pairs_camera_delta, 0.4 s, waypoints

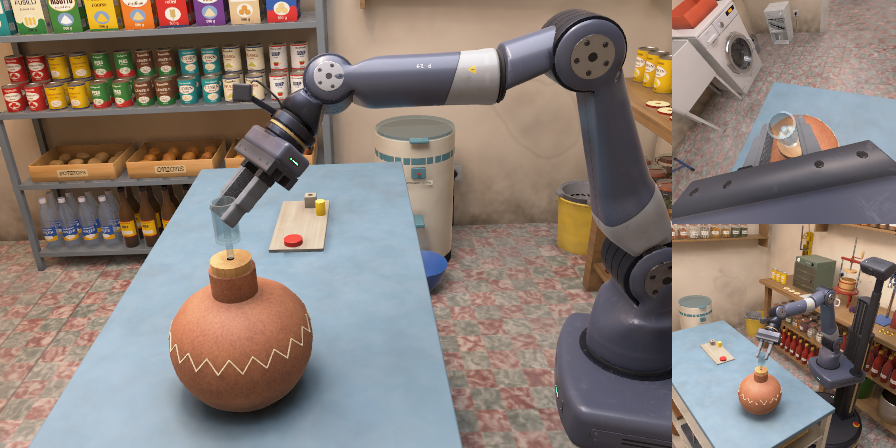R -148 -17 822, -63 78 -5, -50 -35 79, 33. Base. Camera 1426, -5 -90 -44

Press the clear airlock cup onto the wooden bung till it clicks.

position x=+0 y=+7 z=+3 rotation rx=+0.2 ry=+0.1 rz=-0.1 grip=-11 | base forward=+0 left=+0 turn_left=+0.0
